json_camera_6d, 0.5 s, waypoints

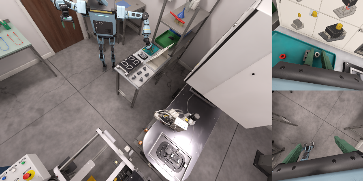R -845 -799 1436, -12 69 72, -99 -3 -14, 110. L 261 -627 1840, 51 69 51, -53 72 -45, 24. Base. Camera 1337, 14 -45 -88
{"right": {"position": [-0.845, -0.799, 1.436], "rotation": [0.076, 0.728, -0.682, -0.990, -0.029, -0.141], "gripper": 0.110}, "left": {"position": [0.261, -0.627, 1.840], "rotation": [0.679, 0.046, -0.732, -0.532, 0.718, -0.449], "gripper": 0.024}, "base": [0.000, 0.000, 0.000]}

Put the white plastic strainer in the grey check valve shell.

{"right": {"position": [-0.846, -0.799, 1.436], "rotation": [0.076, 0.727, -0.682, -0.990, -0.029, -0.141], "gripper": 0.110}, "left": {"position": [0.260, -0.623, 1.848], "rotation": [0.679, 0.045, -0.733, -0.532, 0.719, -0.448], "gripper": 0.024}, "base": [0.000, 0.000, 0.000]}
